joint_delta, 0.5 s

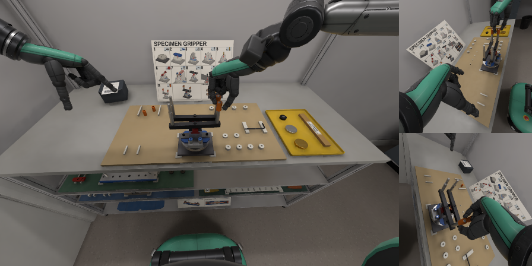R joints 137 54 -115 120 101 -49 21, 462 -81 229, 0 2 -100, 71 70 2, 11, tips 15 29 124, 15 65 126, 7 44 74, -10 40 66, -21 40 59. L joints 117 74 -95 95 127 -74 -18, 480 272 248, -24 -24 -94, -70 71 0, 71, tips 15 12 123, 15 -105 124, 6 -43 74, -10 -40 66, -22 -39 60. Torso joints 226. Base. Head -3 40. Camera 147 -4 455, 67 -4 -75, -5 -100 1

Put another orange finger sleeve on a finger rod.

R507538544463583441421501t500501500i500500500m500500500r500500499l500500499 L480482494489478540514476t500483501i500519501m500500500r500500500l500500500
